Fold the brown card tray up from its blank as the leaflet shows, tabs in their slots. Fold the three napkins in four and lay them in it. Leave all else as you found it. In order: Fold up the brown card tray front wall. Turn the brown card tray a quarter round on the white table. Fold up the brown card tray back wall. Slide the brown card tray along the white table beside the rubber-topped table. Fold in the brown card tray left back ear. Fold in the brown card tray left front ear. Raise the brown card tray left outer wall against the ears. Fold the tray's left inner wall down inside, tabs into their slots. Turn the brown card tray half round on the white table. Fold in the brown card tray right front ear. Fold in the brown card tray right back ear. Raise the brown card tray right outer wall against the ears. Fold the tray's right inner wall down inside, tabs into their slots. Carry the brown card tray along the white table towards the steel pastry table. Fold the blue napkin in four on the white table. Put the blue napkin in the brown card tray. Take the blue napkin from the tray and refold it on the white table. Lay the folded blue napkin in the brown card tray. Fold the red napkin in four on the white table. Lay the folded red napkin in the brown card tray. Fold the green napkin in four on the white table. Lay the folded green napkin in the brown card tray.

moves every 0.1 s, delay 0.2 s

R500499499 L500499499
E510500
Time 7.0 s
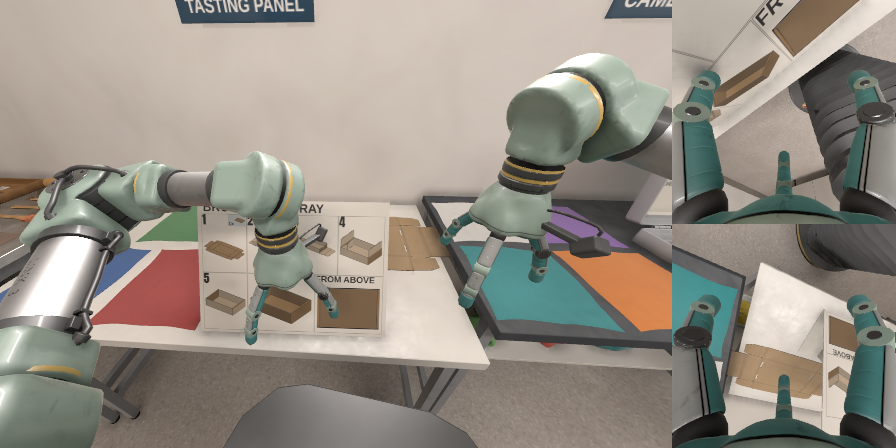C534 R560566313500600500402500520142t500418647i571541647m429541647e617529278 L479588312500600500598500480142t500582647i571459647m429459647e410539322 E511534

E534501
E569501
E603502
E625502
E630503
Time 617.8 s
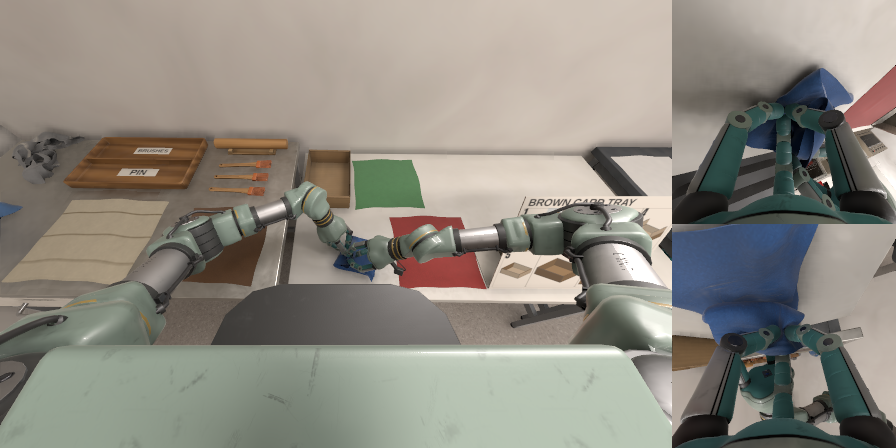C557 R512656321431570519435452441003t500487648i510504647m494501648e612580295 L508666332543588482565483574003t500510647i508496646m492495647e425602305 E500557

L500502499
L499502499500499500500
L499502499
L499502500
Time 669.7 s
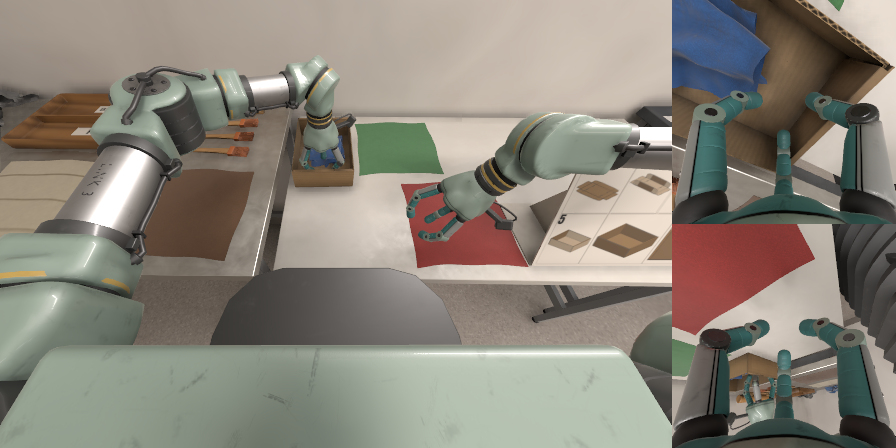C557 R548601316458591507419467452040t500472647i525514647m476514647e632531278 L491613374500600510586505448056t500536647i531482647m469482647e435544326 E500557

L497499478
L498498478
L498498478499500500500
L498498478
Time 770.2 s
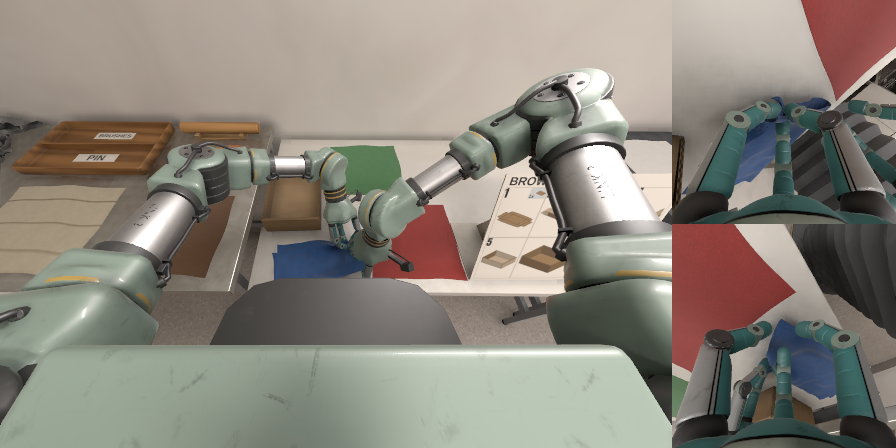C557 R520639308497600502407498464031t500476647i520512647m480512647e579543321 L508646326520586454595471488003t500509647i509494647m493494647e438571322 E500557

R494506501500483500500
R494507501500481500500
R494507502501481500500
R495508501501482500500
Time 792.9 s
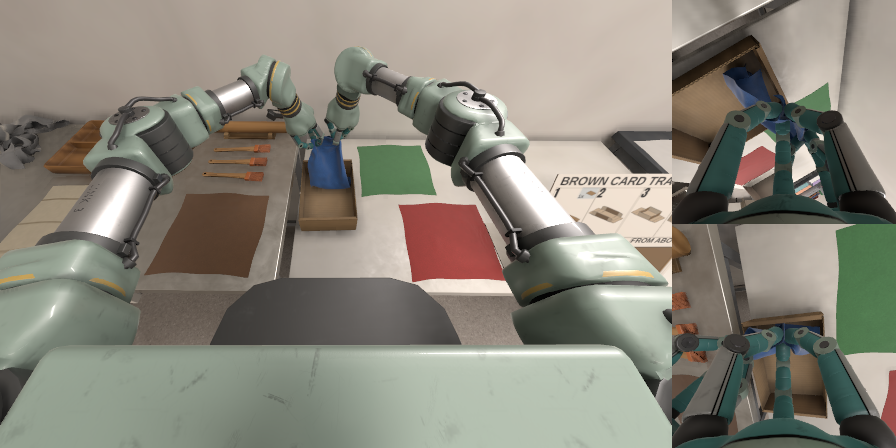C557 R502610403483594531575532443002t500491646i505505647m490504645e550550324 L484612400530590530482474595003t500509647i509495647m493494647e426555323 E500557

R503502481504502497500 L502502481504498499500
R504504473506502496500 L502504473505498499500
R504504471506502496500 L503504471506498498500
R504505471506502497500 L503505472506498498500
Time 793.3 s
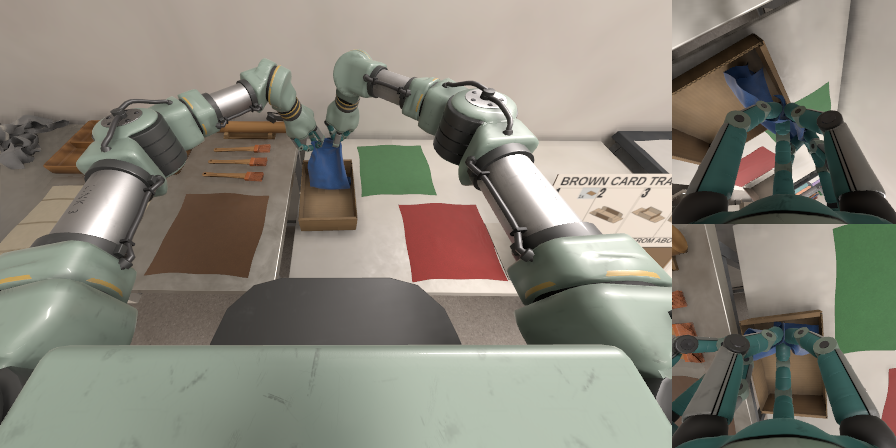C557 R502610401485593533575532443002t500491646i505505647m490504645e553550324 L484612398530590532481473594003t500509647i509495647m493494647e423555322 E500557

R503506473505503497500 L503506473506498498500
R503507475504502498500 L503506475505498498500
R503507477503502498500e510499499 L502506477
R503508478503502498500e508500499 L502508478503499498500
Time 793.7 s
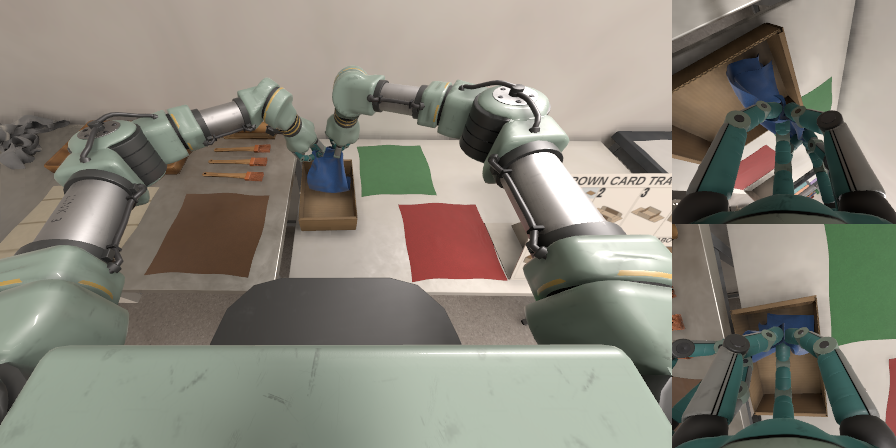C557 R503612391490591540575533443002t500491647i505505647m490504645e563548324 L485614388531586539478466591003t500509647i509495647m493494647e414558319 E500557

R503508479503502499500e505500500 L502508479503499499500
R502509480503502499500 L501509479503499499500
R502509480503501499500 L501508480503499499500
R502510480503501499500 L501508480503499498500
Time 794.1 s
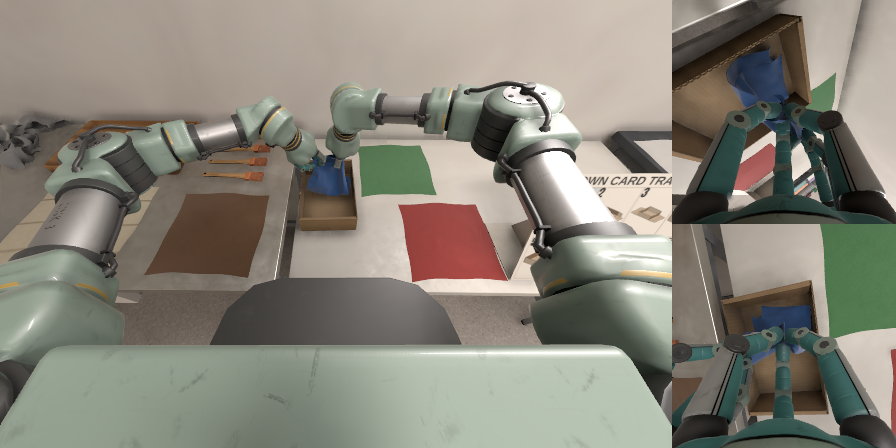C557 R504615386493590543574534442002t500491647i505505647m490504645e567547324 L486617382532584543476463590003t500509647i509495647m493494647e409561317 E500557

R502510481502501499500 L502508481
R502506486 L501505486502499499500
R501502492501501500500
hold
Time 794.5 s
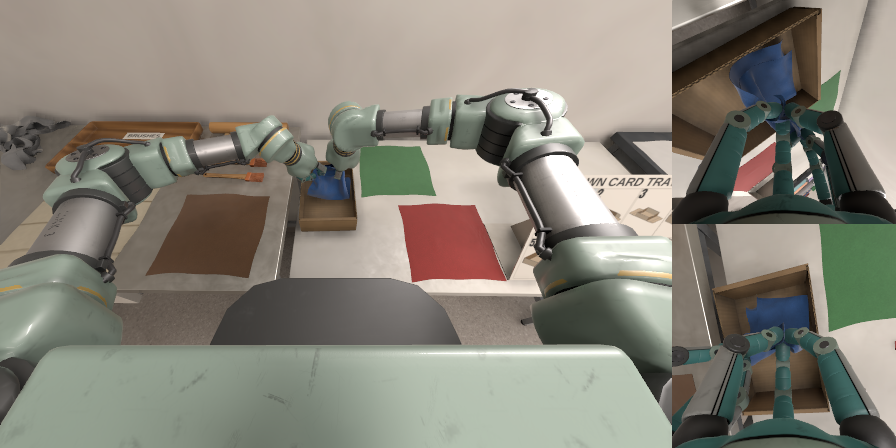C557 R504620379494588547574535442002t500491646i505505647m490504645e570549323 L486621376533582546475461588003t500509647i509495647m493494647e405565314 E500557

hold
hold
hold
hold
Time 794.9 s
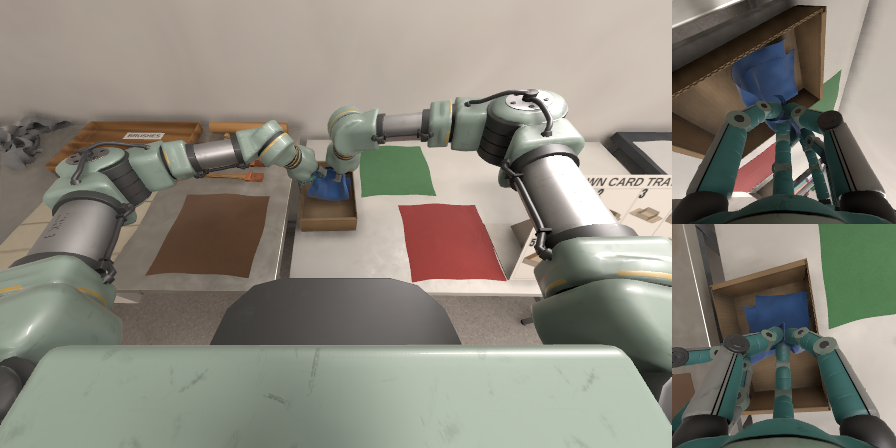C557 R504620378494588547573536442002t500491647i505505647m490504645e570549323 L486622375533582547474460588003t500509647i509495647m493494647e405566314 E500557

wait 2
R501499499 L501499499
R501502503499499498500 L501501503499500500500
R502505507 L502504507
R502507510498498497500 L502506510498501500500
R502508511498498497500 L502507511498501500500
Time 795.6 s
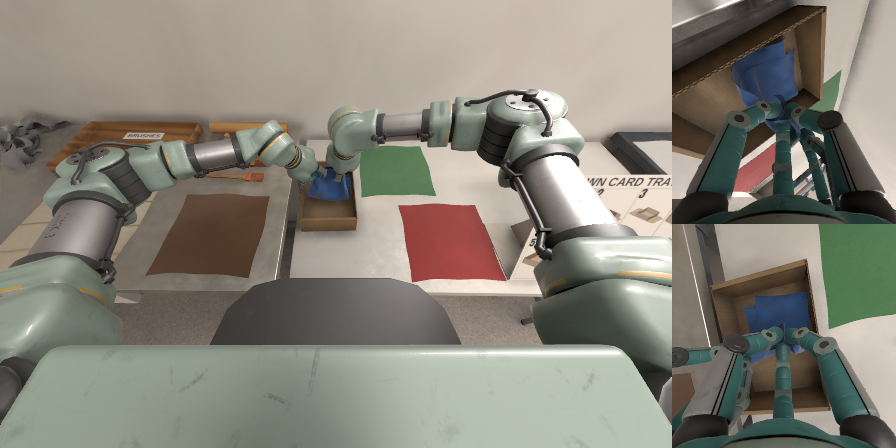C557 R504620378495588547573535442002t500491647i505505647m490504645e570549323 L486622375533582547474460588003t500509647i509495647m493494647e405566314 E500557

R502508511498498497500 L502507511498501499500
R502509511498498497500 L502507511498501499500
R502511511498498496500 L502509511498501499500
R502512511497498496500 L502510511497501500500
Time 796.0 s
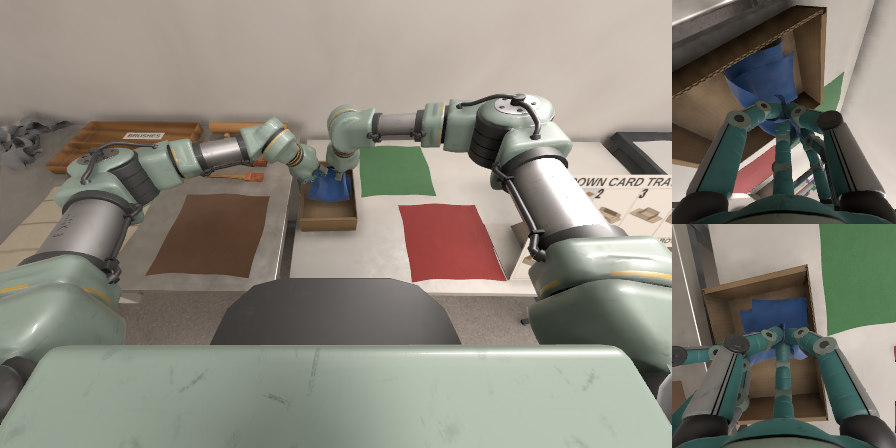C557 R505623382497589545576531443002t500491646i505505647m490504645e567551324 L487625378534583544475463589003t500509647i509495647m493494647e408567315 E500557

R502514511496498496500 L502512511496501500500
R502515511496498496500 L501513512496500500500
R503516512496498496500 L502513511496500500500
R502515511497498496500 L501513510497500500500
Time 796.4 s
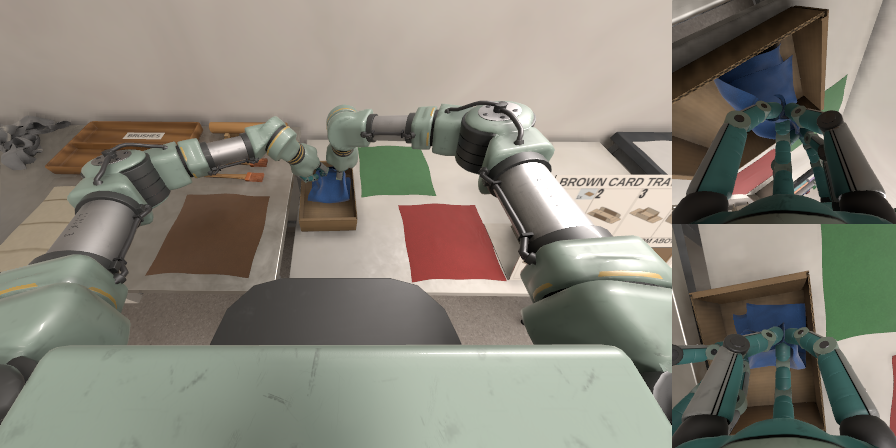C557 R505628386499591541578526444002t500491646i505505647m490504645e562555324 L487628383535584541476466591003t500509647i509495647m493494647e411569316 E500557

R502515509497498497500 L501512509497501500500
R501513507497498497500 L501512507497501500500
R501512506497498497500 L500511506497500500500
R501512505497498497500 L500511505497500500500
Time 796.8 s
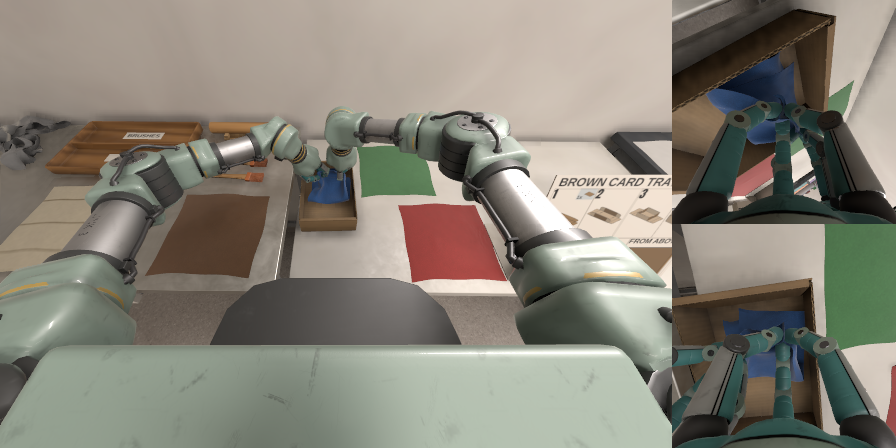C557 R506633390502593537581520444002t500491647i505505647m490504645e556559324 L488633386535586537476470592003t500509647i509495647m493494647e416571317 E500557

R501511505497498497500 L500511505497500499500
R501511503 L500511504497500499500
R501507502498499498500
R501503500 L500503500
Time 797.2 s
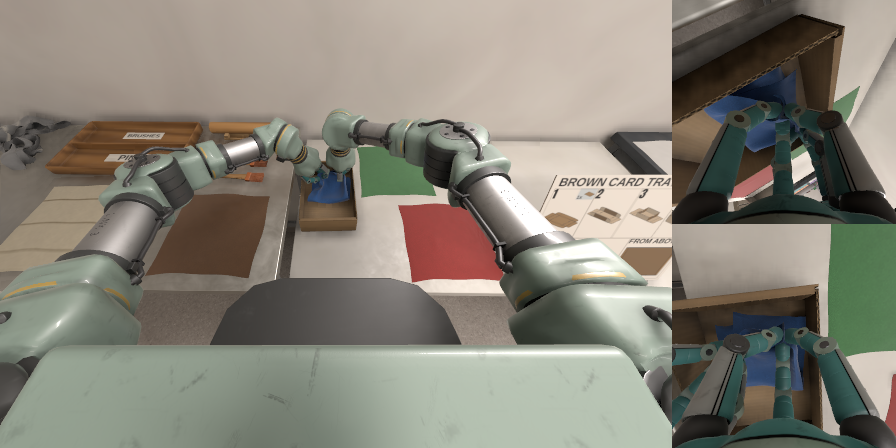C557 R506638392504594534582516446002t500491647i505505647m490504645e550562323 L488638389536587533477474594003t500509647i509495647m493494647e419573318 E500557

hold
hold
hold
L500498499
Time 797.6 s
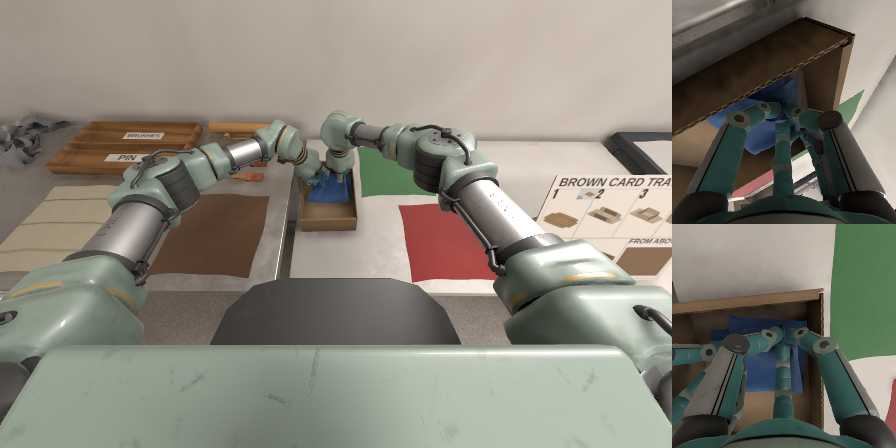C557 R506640393506595532583513446002t500491647i505505647m490504645e547564323 L488640389536588532476476594003t500509647i509495647m493494647e421574318 E500557

Lt500485492i483510489
Rt500508495i489492492m510496495 Lt500491494i488507492m510508492
Rt500499498i501499497m501501499 Lt500502498i499501497m499501497
Rt500493500i509503499m496505501 Lt500509500i506497500m491497500
Rt500492501i510504500m494506502 Lt500510500i508496500m490496500
Rt500493501i510505501m494506502 Li508495502m491495502
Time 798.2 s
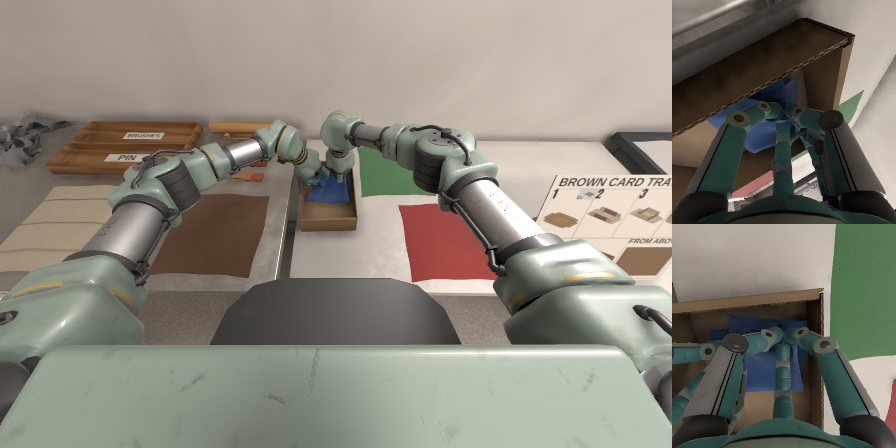C557 R506640393506595532583513446003t500490646i506505647m490503645e547564323 L488640390536588532476476594004t500510646i509495646m493495646e421574318 E500557

Rt500497500i504503501m497502501 Lt500503500i504498501m496498501
Li501499500
Rt500501500
Lm501500500
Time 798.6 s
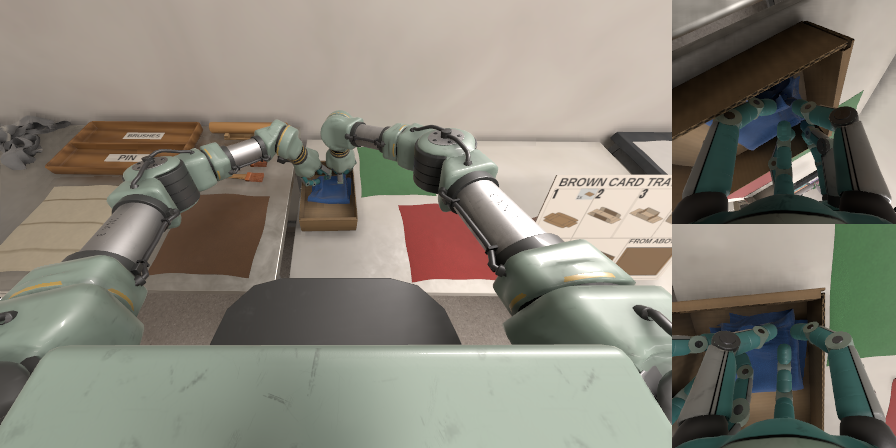C557 R506640393506595532583513446020t500482646i516509646m484509647e547564323 L488640390536588532476476594022t500519646i517490647m483490647e421574318 E500557

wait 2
R501493497t500499500 L501493498t500501500i501500500m499500500
R501488496 L500489497
R501484496 L500484497
R501483496 L499483496
R502482496 L499483496
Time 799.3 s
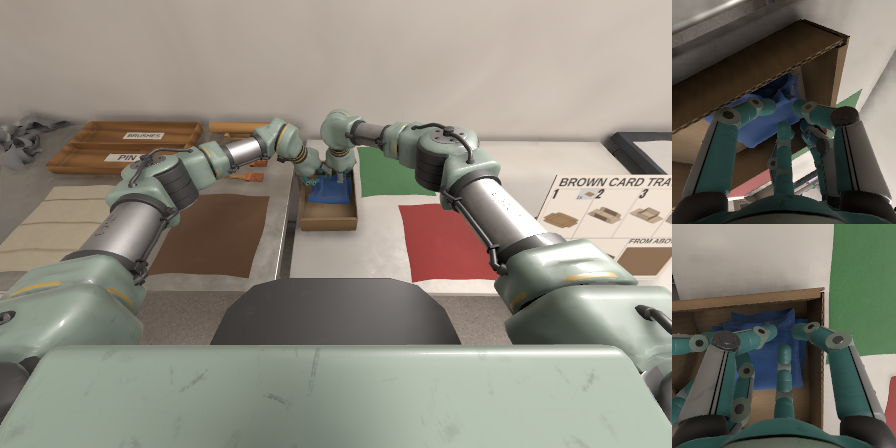C557 R506638393506595532583513446020t500482646i516509647m484509647e548564323 L488638389536588532476476594023t500520646i517490646m483490647e421573318 E500557

R504482494501501501500t500496500i504502500m496502500 L498483495t500504500i504497500m496497500
R508481492500505505500t500492500i507504500m493504500 L497481494t500506500i505497500m495497500
R511479490500510511500 L496480493t500505500
R515477488500513515500i504502500e540486501 L495479491501500501500
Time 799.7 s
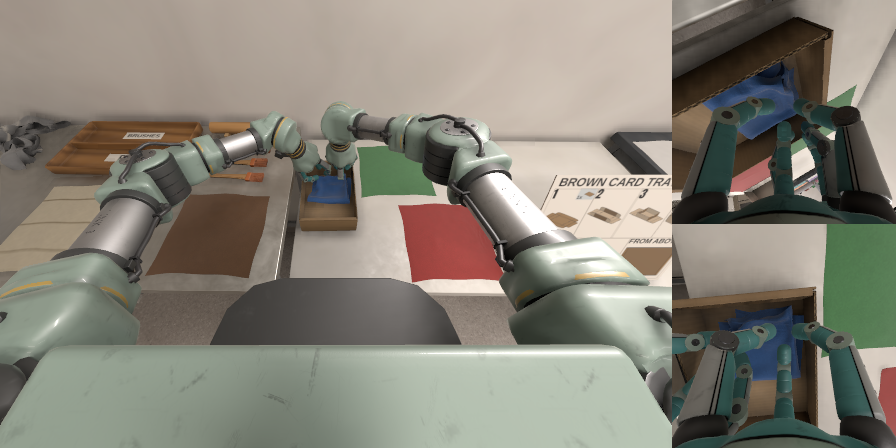C557 R506633392505594532583514446024t500480646i517510647m483510647e551560324 L487633389536588532476476594028t500522647i519489646m481489647e419570318 E500557

R517476486500515517500 L495479490m499499500e490487500
R518476485500515517500 L495478490e489486499
R518476485499515517500 L493478490
R518476486500515517500 L494477490
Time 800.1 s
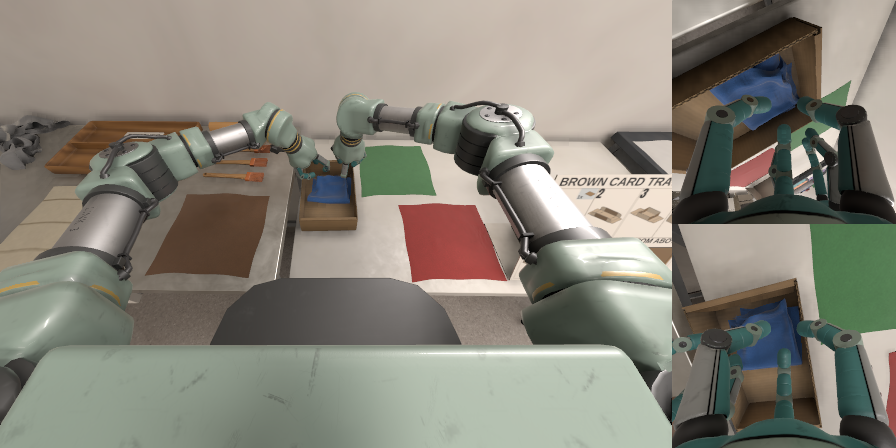C557 R509627389497594533573525436035t500474646i522513647m478513647e563555324 L486627387536587533476475594035t500526647i522487647m478487647e415566318 E500557

R517478486500514516500 L493479490501500500500
R512483490500511512500 L496484493
hold
hold
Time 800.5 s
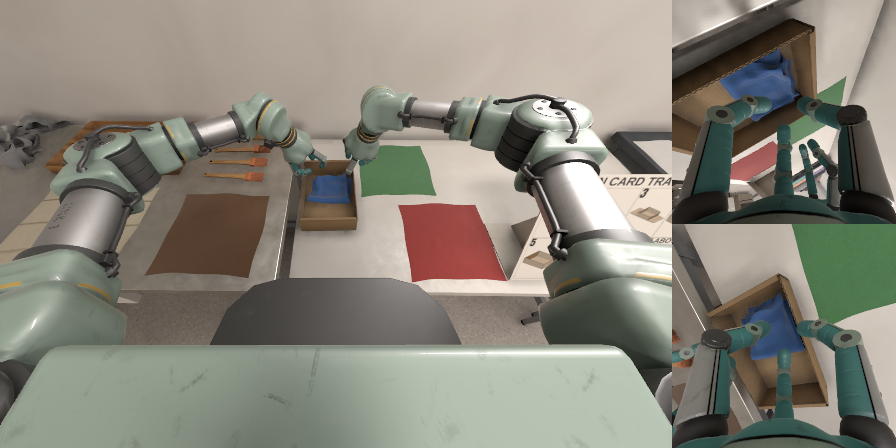C557 R515619384483592535553538424036t500474646i522513647m478513647e579551321 L483620383536587533476474594035t500526647i522487647m478487647e410562317 E500557

hold
hold
L500499498
hold
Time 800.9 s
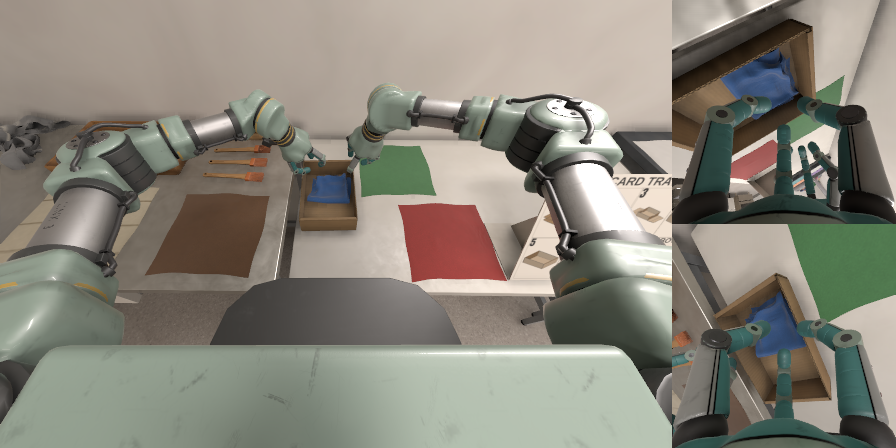C557 R516617384481592535549540422036t500474646i522513647m478513647e583551320 L483619383536587534476474594035t500526647i522487647m478487647e409561317 E500557

hold
R500499499
hold
hold
hold
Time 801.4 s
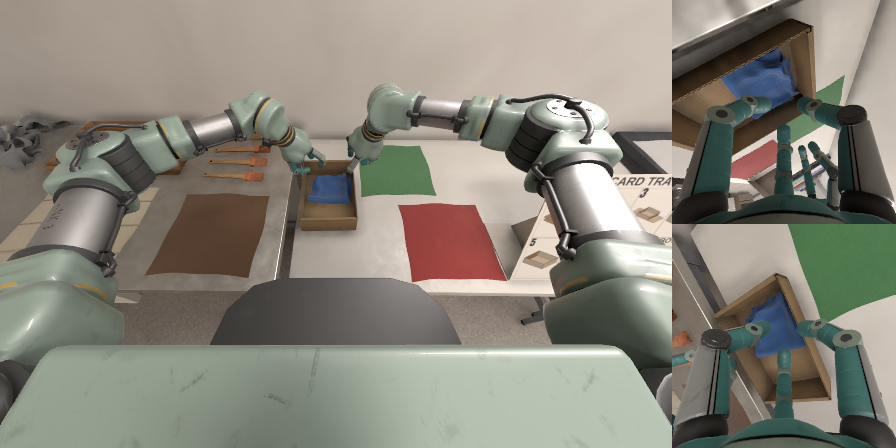C557 R516617384481592535549540422036t500474646i522513647m478513647e582551320 L483619383536587534477473594035t500526647i522487647m478487647e408561317 E500557

hold
B500496500
B500486500
B500470499
B500455499
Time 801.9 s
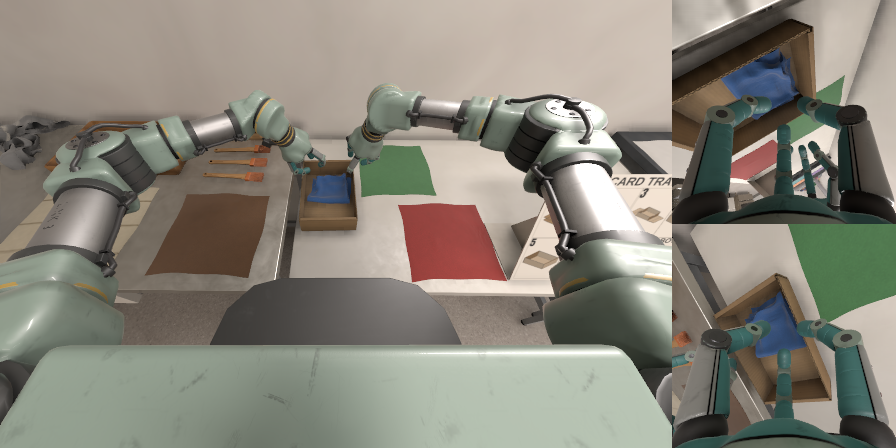C557 R516617384481592535549540422036t500474646i522513647m478513647e583551320 L483619383536587534476474594035t500526647i522487647m478487647e409561317 E500557

B500445498
B500441498
B499442498
B499449499
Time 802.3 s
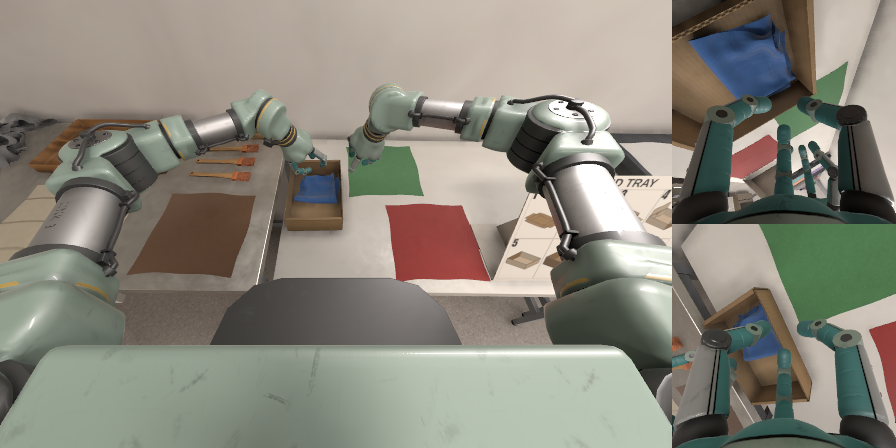C557 R518617384482592535549539422036t500474646i522513647m478513647e589551320 L485619383536587534476474594035t500526647i522487647m478487647e415561317 E500557

B500461500
B500477500
hold
hold
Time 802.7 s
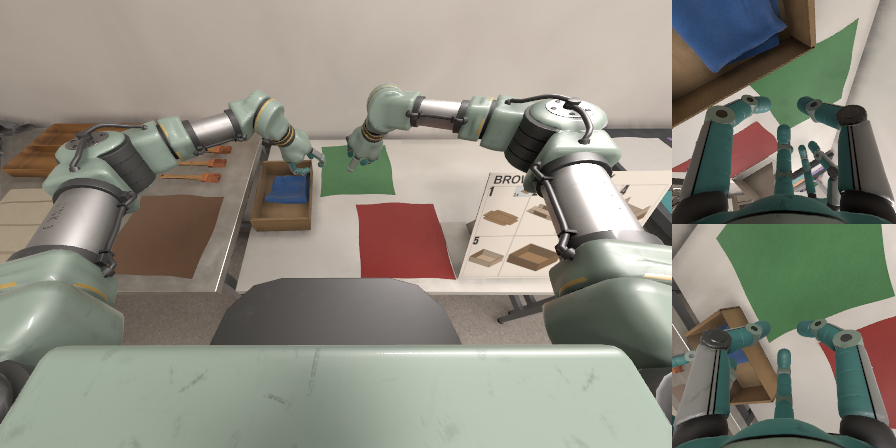C557 R515617384480592535549540422036t500474646i522513647m478513647e580551320 L482618383535587534477473593035t500526647i522487647m478487647e406561317 E500557

hold
hold
hold
hold
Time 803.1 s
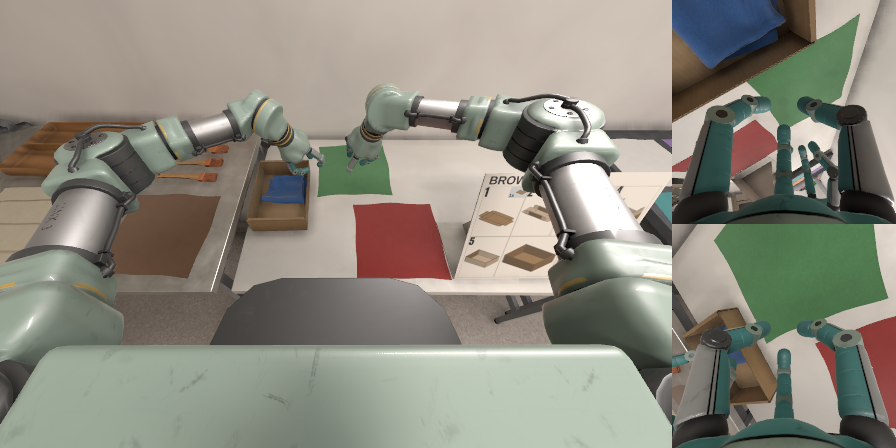C557 R516617384481592535549540422036t500474646i522513647m478513647e582551320 L482619383536587534476474593035t500526647i522487647m478487647e409561316 E500557

hold
hold
hold
R500501483497506501500t500497500i503502500m497502500 L504500495499502502500t500503500i503498500m497498500
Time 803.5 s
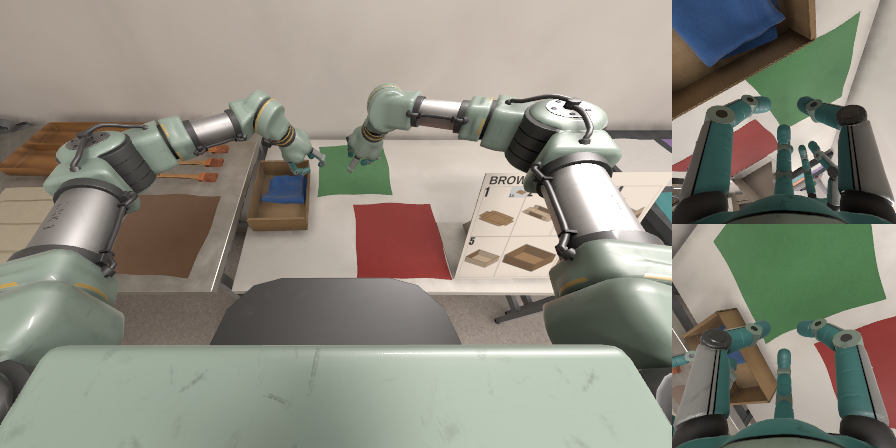C557 R516617384481592535549540422036t500474646i522513647m478513647e582551320 L482619383535587534477473594035t500526647i522487647m478487647e408561317 E500557

R502503468495512502500t500495500i505503500m496502500 L509502492498504505500t500505500i505497500m495498500
R504505455493517503500i504502500m496502500 L514504489497506507500m496498500
R505506451492519504500 L515504488497507508500
R504506451491519504500 L515504489497507508500
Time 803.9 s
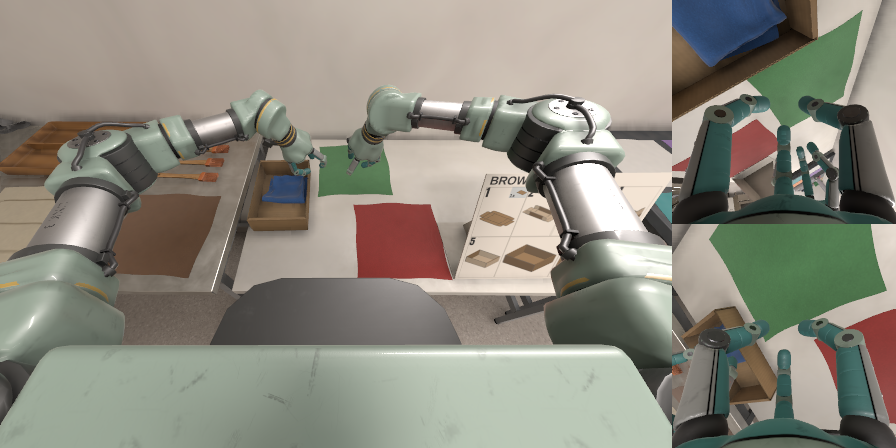C557 R516618382481592534546539420039t500472646i523514647m476514647e584550319 L483619383535588533478474594038t500528647i523487647m476486647e410560317 E500557

R503506451491519503500 L515504489497507508500
R503506451491519503500 L514505489497506507500
R503506451491519503500 L514504489497506507500
R503507452491519504500 L515505488497506507500
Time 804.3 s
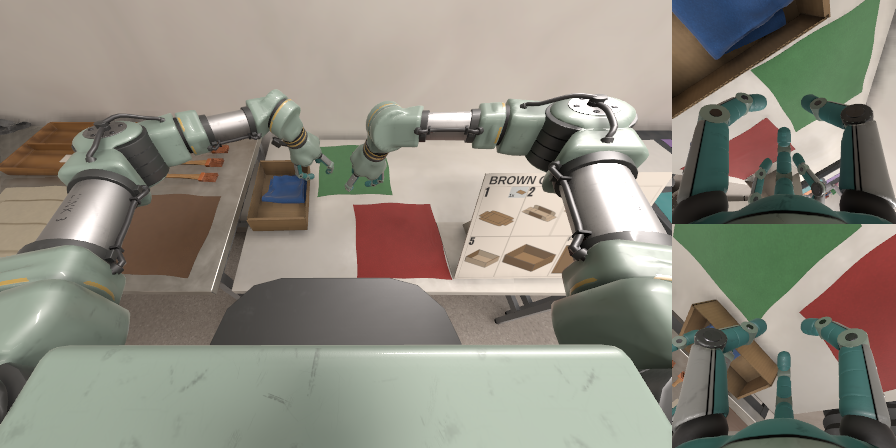C557 R517620364484594529524532408045t500469647i526515647m473515647e588548318 L488621379529592527488476596046t500531647i527485647m473485647e415558320 E500557

R503507454491519503500 L516505488497507508500
R503508457492519502500 L518507488497507507500
R502509459493519500500 L520508489496507506500
R502510462494519499500 L521509489496506506500
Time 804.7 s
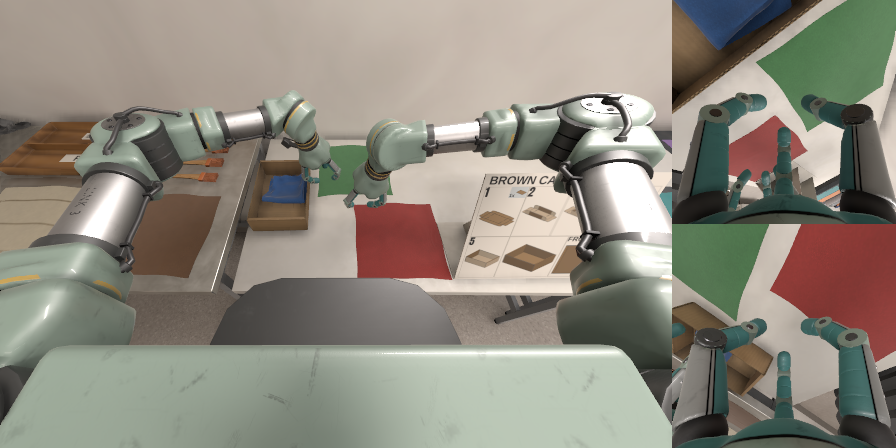C557 R518623349486596523503524403046t500469647i526515647m473516647e592547317 L493623375523595522497478598046t500531647i527484647m473485647e422556322 E500557

R501510464494519498500 L522510489495506506500
R501511465494520498500 L523510489495506505500
R501511465494520498500 L523511489495506505500
R501511465494520499500 L524511490496506505500
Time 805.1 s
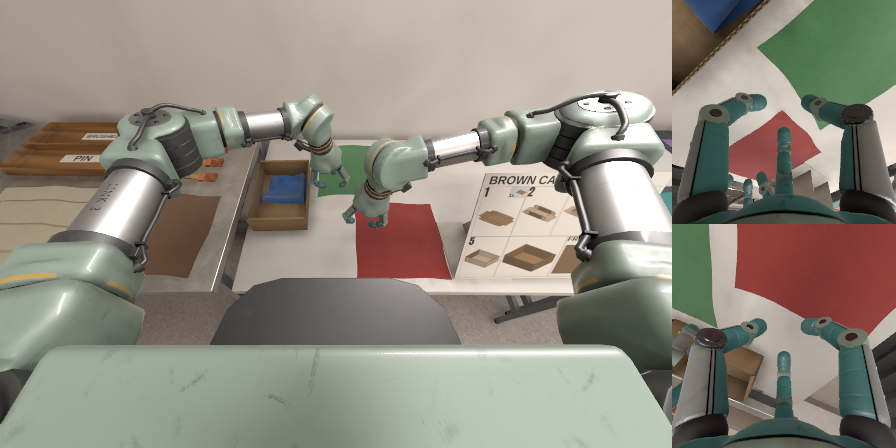C557 R519627336491598518481516403046t500469647i526515647m473516647e590547317 L499627372517597516506483598046t500531647i527484647m473485647e431556324 E500557

R500511465494519499500 L523510489496506505500
R501511465494519499500 L523510489495506505500
R501511465494519498500 L523510489495506505500
R501511465494519498500 L523511489495506506500
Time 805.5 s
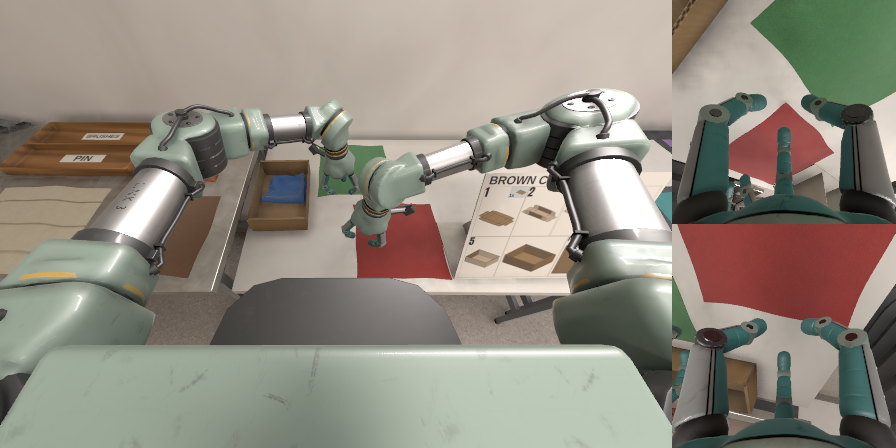C557 R520631325496599513460510409046t500469647i526515647m473516647e587547318 L507631368512599509514489598046t500531647i527484647m473485647e442557325 E500557

R501511466494519498500 L523511489496507506500
R501511465494519499500 L523511489496507506500
R501511467494518499500 L522510490496506505500
R500507476496513499500 L516507492497504503500
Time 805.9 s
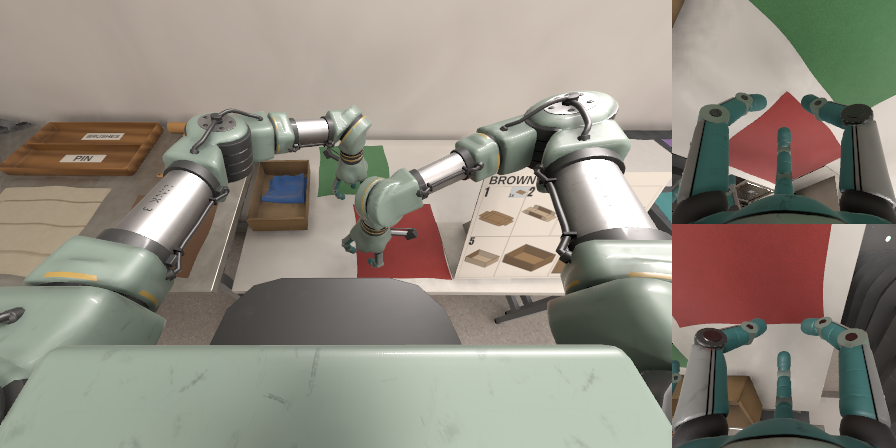C557 R520635313500600507442506419046t500469647i526515647m473516647e583549320 L515635365506600503521496598046t500531647i527484647m473485647e454559324 E500557

R500504487
R499500495
hold
L498498498500500500500
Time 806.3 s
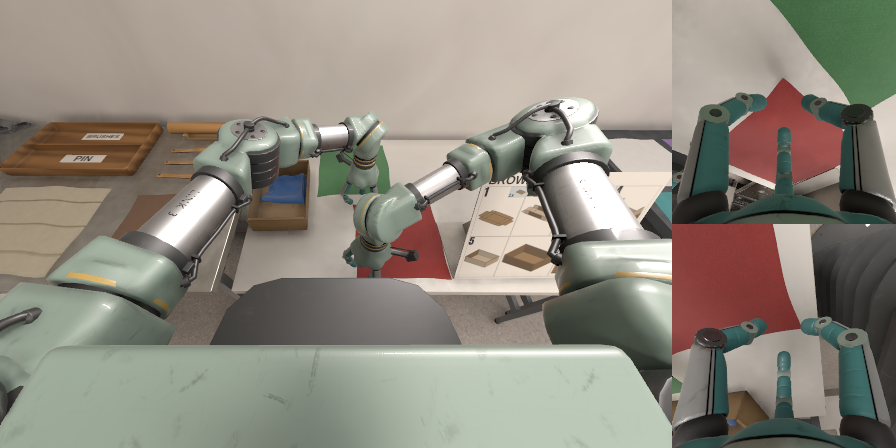C557 R520638305501600502429502430046t500469647i526515647m473516647e581551321 L520638363502600499527501596046t500531647i527484647m473485647e464560323 E500557

L499498498
hold
hold
L499498499
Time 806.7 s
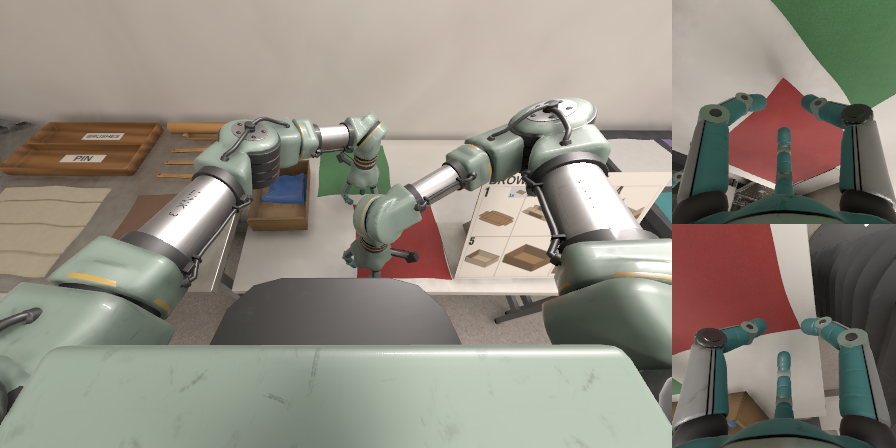C557 R520638305502600502429502430046t500469647i526515647m473516647e581551320 L521638362502600499527501596046t500531647i527484647m473485647e464560323 E500557

R498499500 L498498499
hold
hold
hold
hold
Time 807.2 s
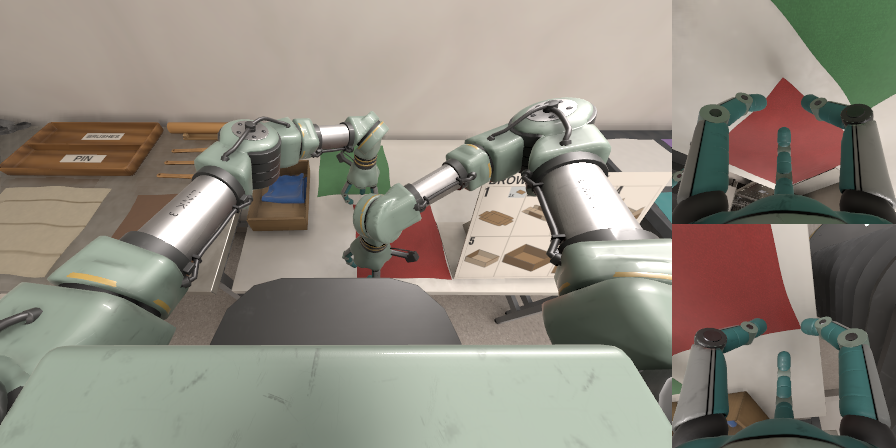C557 R520638305502600502429502430046t500469647i526515647m473516647e581551321 L520638362502600499527501596046t500531647i527484647m473485647e464560323 E500557

R499503499 L499503498
R499508499 L499508498
R499513499 L499513498
R499514498500501500500 L500514498
R499514499 L500515497
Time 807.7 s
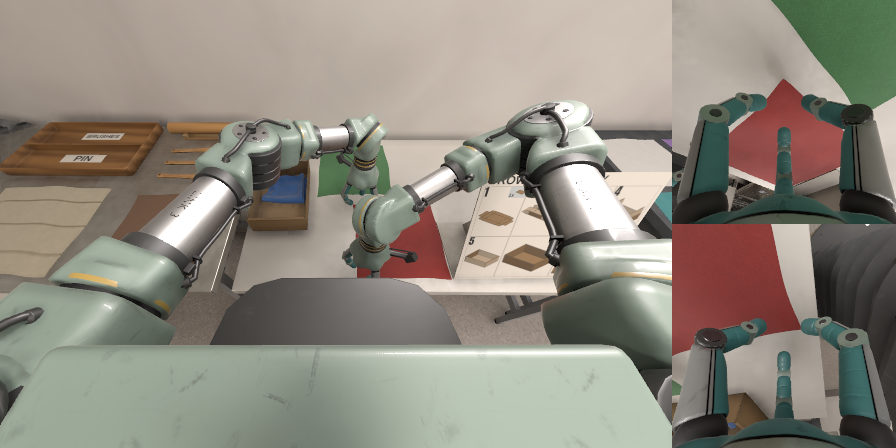C557 R520640305502600502429502430046t500469647i526515647m473516647e581552321 L520639362502600499527501596046t500531647i527484647m473485647e464561323 E500557

R499514499 L500514497
R499514499 L499514497
R499513498 L499513498
R499509499 L499509498
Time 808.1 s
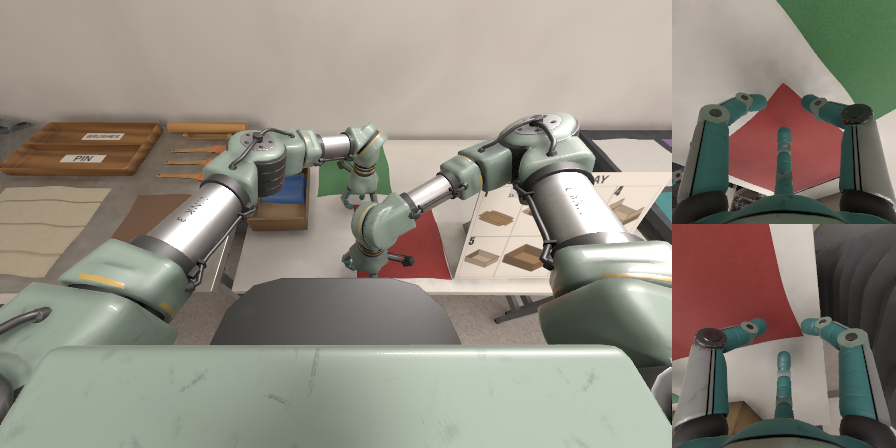C557 R520645305502600501428502430046t500469647i526515647m473516647e580557320 L521645362502600499527501596046t500531647i527484647m473485647e466564321 E500557

hold
hold
hold
hold
